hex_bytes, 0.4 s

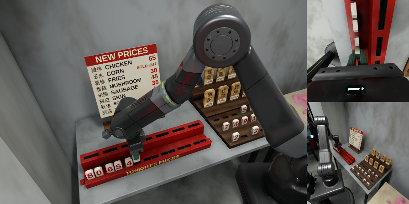R -104 638 494, 0 100 0, -33 1 94, 11. Base. Camera 685, -3 61 79, 100 5 0

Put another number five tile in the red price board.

7F080C817800800800FF9800800800
